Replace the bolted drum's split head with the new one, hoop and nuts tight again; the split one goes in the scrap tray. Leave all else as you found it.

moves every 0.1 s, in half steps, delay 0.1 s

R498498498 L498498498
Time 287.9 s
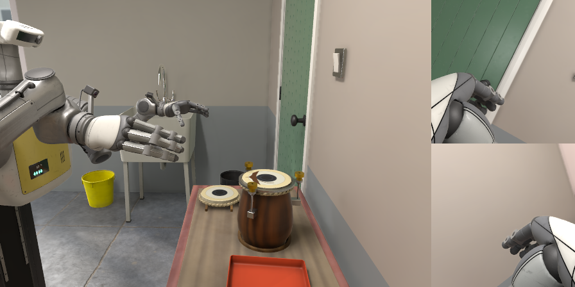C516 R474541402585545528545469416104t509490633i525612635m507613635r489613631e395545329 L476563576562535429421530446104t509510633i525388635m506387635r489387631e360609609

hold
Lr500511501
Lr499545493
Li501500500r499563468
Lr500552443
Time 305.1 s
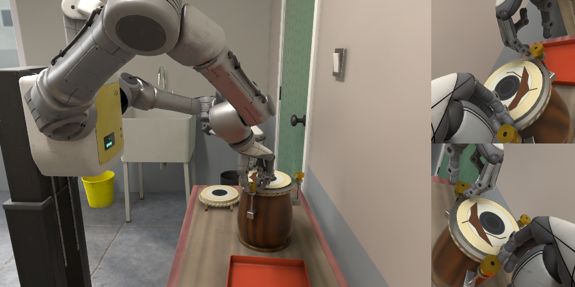C516 R521585453500600501577499563039t514526634i526584636m507577635r489544571e472480376 L525585499500600500431500573020t516468634i526432635m506431635r489454560e488560598

R466500556i500491499m500499500 Lt499489497m500507498
R488500550 Lt499489497
R517500526i500499500 Lt499488497m500507497
R538500500i500501500 Lt499488497m500508497
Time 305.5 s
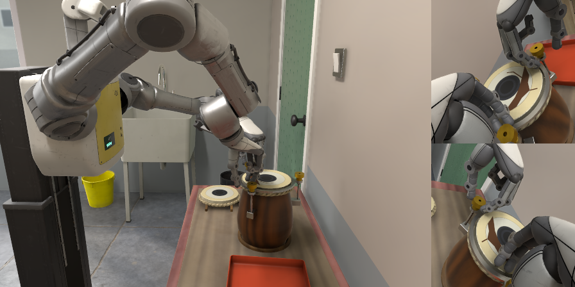C516 R520585462500600500577500564035t514525634i526575635m507576635r489544571e477480382 L525585499500600500431500573020t516467634i526431635m507431635r489454560e489560598

R545500471 Lt499489497
R541498453 Lt499489497
R526498445 Lt499489497i498508498
R503500453t501506500 Lt499490497
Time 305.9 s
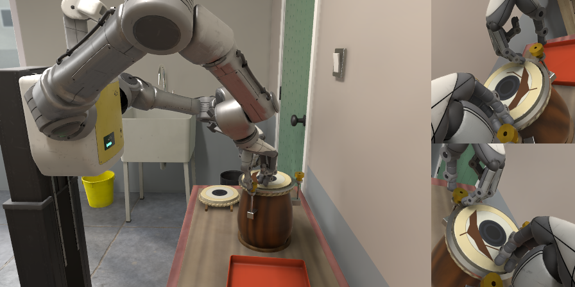C516 R528585453499600500577500564037t514524634i526576635m507576635r489544571e475483377 L525585499500600500431500573020t516467634i526431635m507431635r489454560e488560598

R473498477t500502500 Lt499490497i498507498m500507497
R454496503e490502487 Lt499489497
R447498532t500499500e505500507 Lt499489497i499506498
R452500552 Lt499489497i499507498
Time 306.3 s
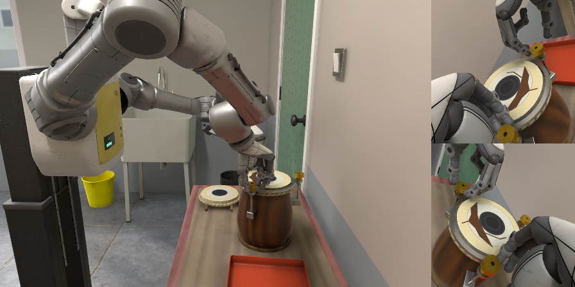C516 R521585453500600501577500563039t514525634i526584636m507577635r489544571e472483374 L525585499500600500431500573020t516468634i526432635m507432635r489454560e488560598

R466500556i500491499 Lt499488497
R488500550 Lt499488496
R517498526i500499500m500497499 Lt499488497
R540498499i500501500 Lt499488497
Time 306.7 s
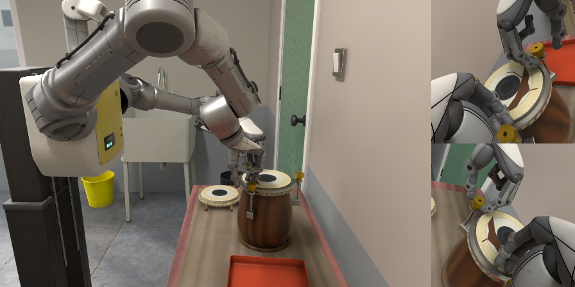C516 R520585462500600500577500564035t514525634i526575635m507576635r489544571e477483380 L525585499500600500431500573020t516467634i526431636m507431635r489454560e489560598

R545498471 Lt499489497
R539498453m500501500e491514477 Lt499488497
R526498445t501505499e482514464 Lt499489497i499508498
R507500453t501506499 Lt499489497
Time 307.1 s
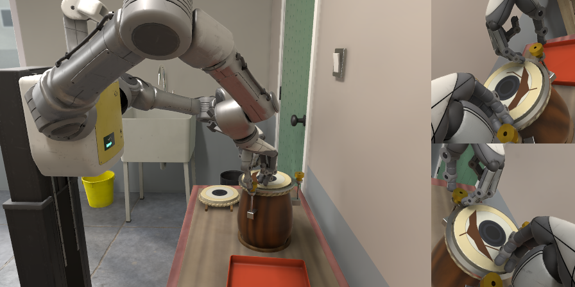C516 R528585454499600500577500564037t514524634i526576635m507577635r489544571e474484376 L525585499500600500431500573020t516467634i526431636m507431635r489454560e489560598

R497500472t500502500 Lt499489497
Lt499490497
Rt500499500 Lt499490497i498507498
Lt499490497
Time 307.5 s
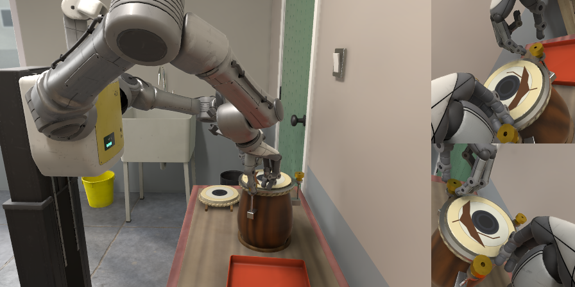C516 R528585450500600500577500564035t514525634i526576635m507577635r489544571e472485372 L525585499500600500431500573020t516468634i526431636m507431635r489454560e489560598

Lt499490498
Lt499489497
R496498502 Lt499489497
Lt499489497
R496498502 Lt499490497i499507498
Lt499490497
Lt499490497
Lt499490497
R484498502 Lt499489497
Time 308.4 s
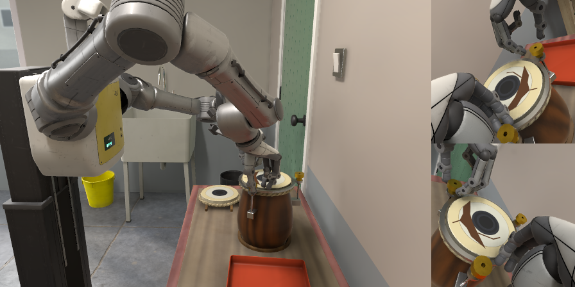C516 R528585450500600500577500564036t514525634i526576635m507577635r489544571e472485373 L525585499500600500431500573021t516468634i526431636m507431635r489454560e489560598

R464498504 Lt499489497
R452498518 Lt499488497
R448498540 Lt499488497
R458500555i500493499 Lt499488497i499507498
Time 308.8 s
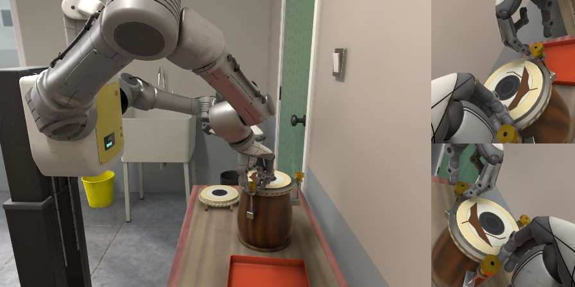C516 R521585452500600501577500563040t514525634i526584636m507577635r489544571e472482375 L525585499500600500431500573020t516468634i526431636m507431635r489454560e488560598

R474500555i499492499 Lt499488497
R502500538i500498500m500493499 Lt499489497
R530500513m500498500e519498528 Lt499490497
R545500485i500501500e507502507 Lt499490497
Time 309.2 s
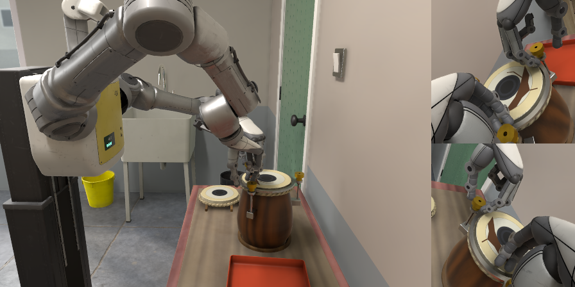C516 R519585462500600500577500564035t514525634i526575635m507576635r489544571e477481381 L525585499500600500431500573020t516467634i526431636m507431635r489454560e489560598

R546498460 Lt499490497
R534498446500500498500 Lt499490498
R516498444t501506500 Lt499490497
R488500463 Lt499489497
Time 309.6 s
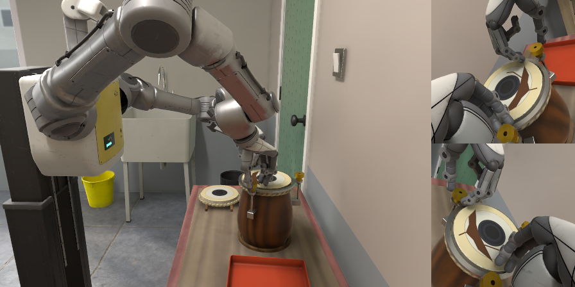C516 R528585453500600500577500564036t514524634i525576635m507576635r489544571e473484374 L525585499500600500431500573020t516468634i526431635m507431635r489454560e488560598

R462498488e485490492 Lt499489497
R450498520e500480514 Lt499490497
R449498544e515488528 Lt499490497
R456500557e527494537 Lt499489497i499506498m499506498
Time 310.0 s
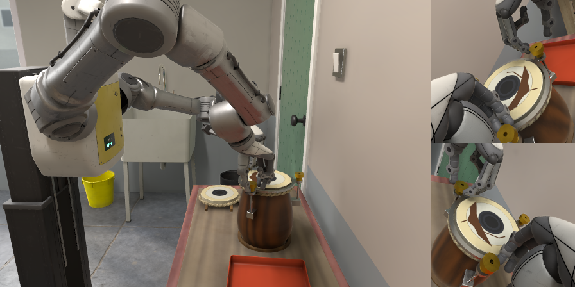C516 R521585452501600500577499563039t514525634i525584636m507576635r489544571e472481375 L525585499500600500431500573020t516468634i526432635m507432635r489454560e489560598

R475500557i500492499e531498541 Lt499489497
R502500538i500498500m500493499e528502535 Lt499488497i498507498
R530498513m500498500e519502524 Lt499488497m500507497
R545498485i500501500 Lt499489497m500508497
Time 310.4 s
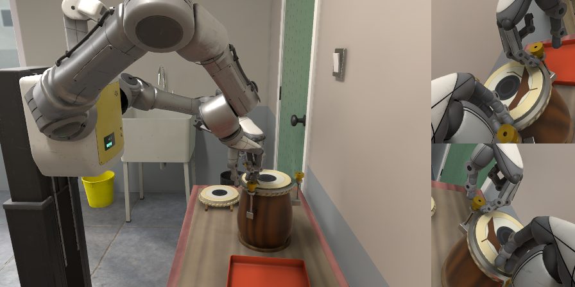C516 R519585462500600500577500564034t514525634i525575635m507576635r489544571e477480382 L525585499500600500431500573020t516467634i526431635m506431635r489454560e489560598

R546500460i500501500m500501500 Lt499489497i499508498
R534498446 Lt499489497m500507497
R516500446 Lt498490497
R500500462 Lt498490497
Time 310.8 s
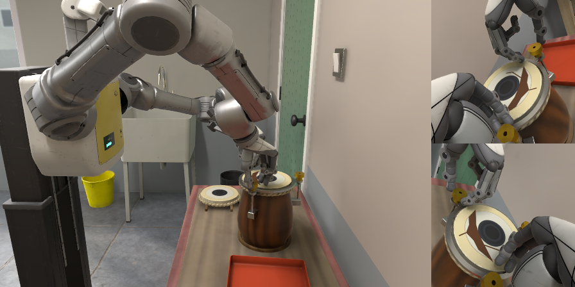C516 R528585453500600500577500564036t514524634i525576635m507576635r489544571e473483375 L525585499500600500432500573020t516467634i526431636m506431635r489454560e488560598

Lt498490497
R496498500 Lt498489497
Lt498489497
Lt498489497
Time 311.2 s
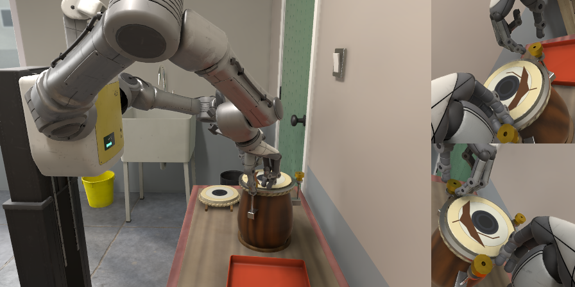C516 R528585450500600500577500564035t514525634i525576635m507577635r489544571e472484373 L525585499500600500431500573020t516468634i526431636m506431635r489454560e489560598

R484498502 Lt498489497
R466500506 Lt498489497
R454498521e502480520 Lt498489497
R449498542 Lt498489497
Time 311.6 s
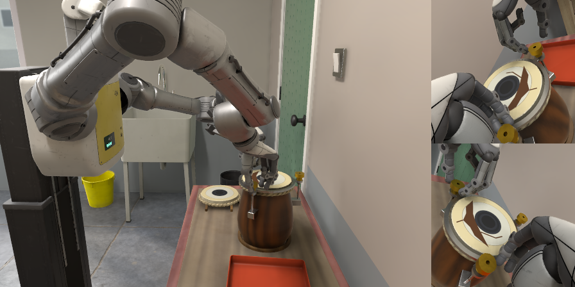C516 R524585450500600500577500563037t514525634i525579636m507577635r489544571e471481374 L525585499500600500431500573020t516468634i526431636m506432635r489454560e489560598

R456500557i501494500 Lt498489497m500506498
R477500557i500492499 Lt498489497
R504500538i500498500m501494499 Lt498489497
R530498513 Lt498490497
